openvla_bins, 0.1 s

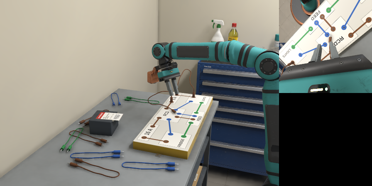R 177 -2 1588, 28 96 2, -79 23 -57, 27. Base. Camera 703, -1 -93 -35

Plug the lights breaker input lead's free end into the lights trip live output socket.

128 135 128 126 132 126 62 128 128 128
